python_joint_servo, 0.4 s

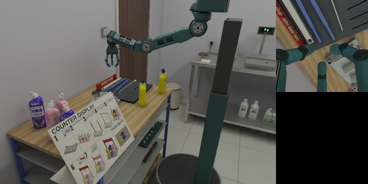R joints -10 60 48 -36 -87 -121, 689 36 248, 1 -2 -100, -58 81 -2, 36, tips 0 -27 152, 23 13 152, -22 13 152. Torso joints 788. Base. Camera -166 1356 718, 39 -82 -41, -90 -44 2
arm.servo_j([-0.170, 1.046, 0.831, -0.636, -1.522, -2.111])
arm.gripper.move(0.036)
arm.move_thumb(0.000, -0.027, 0.152)
arm.move_index(0.023, 0.013, 0.152)
arm.move_middle(-0.022, 0.013, 0.152)
torso.move(0.788)
base.move(0.000, 0.000, 0.000)

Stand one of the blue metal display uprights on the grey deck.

arm.servo_j([-0.171, 1.045, 0.823, -0.637, -1.515, -2.105])
arm.move_thumb(0.000, -0.026, 0.152)
torso.move(0.750)
base.move(0.000, 0.000, 0.001)
